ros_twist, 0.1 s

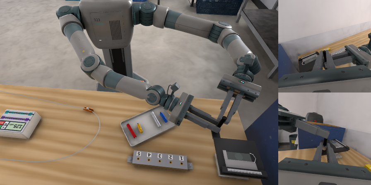R 791 441 102, 56 83 -10, 83 -56 0, 18. L 791 447 154, 77 -60 -23, -61 -79 1, 13. Camera 1063 159 635, -65 1 -76, 5 100 -3

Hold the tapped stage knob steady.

right_twist: {linear: {x: 0.000, y: 0.001, z: 0.000}, angular: {x: 0.00, y: 0.00, z: 0.00}}
right_gripper: {position: 0.000}
left_twist: {linear: {x: 0.001, y: 0.002, z: 0.000}, angular: {x: 0.00, y: -0.01, z: -0.51}}
left_gripper: {position: 0.000}
